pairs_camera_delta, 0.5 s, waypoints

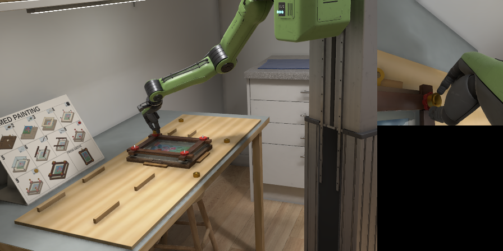R -139 16 1861, 30 85 43, -54 -22 81, 14, tips 16 27 124, 15 67 125, 7 45 63, -11 43 55. Base. Camera 648, -7 -95 -30

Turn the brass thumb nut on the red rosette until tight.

position x=+0 y=+3 z=-2 rotation rx=+5.5 ry=-53.5 rz=-22.3 grip=+1 thumb thumb_x=+0 thumb_y=-1 thumb_z=+0 index index_x=+0 index_y=+1 index_z=+0 middle middle_x=-1 middle_y=-1 middle_z=+6 ring ring_x=+1 ring_y=-3 ring_z=+9 | base forward=+0 left=+0 turn_left=+0.0
